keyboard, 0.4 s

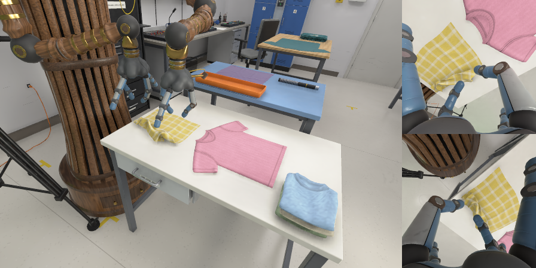R -262 404 848, 0 100 0, 91 0 -41, 39, tips 0 -29 178, 143 0 160, 0 29 178, -145 0 158. L -71 404 739, 0 100 0, 91 0 -40, 40, tips 0 30 179, 143 0 160, 0 -30 179, -145 0 158. Base. Camera 1231, 4 57 82, 100 -6 0

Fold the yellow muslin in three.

R> d17 f7 w22 q12 x2 thumb 0 -4 2 index 3 0 -2 middle 0 7 3 ring -2 0 -2 L> d15 f7 w23 q12 x16 thumb 0 -4 -1 index -3 0 3 middle 0 6 -2 ring 3 0 3
